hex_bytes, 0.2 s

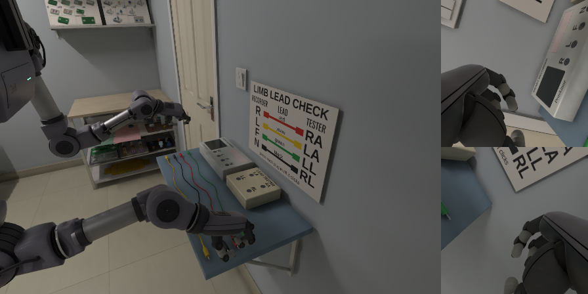R 36 472 373, 39 88 -27, 84 -22 49, 15, tips 16 25 108, 23 66 109, 5 43 75, -11 41 66, -27 38 59. L -201 400 1030, 15 84 52, -97 22 -7, 15, tips 16 -25 108, 23 -66 109, 5 -44 74, -11 -40 66, -27 -38 60. Base. Camera 1435, -1 46 89, 100 3 0

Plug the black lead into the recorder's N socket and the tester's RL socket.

8B186175B75D6E16D1D3F8008008008008008008008008008008008007FD7F27FE86A86F84884F7128A2D20800800800800800800800800800800800800800800800800800800
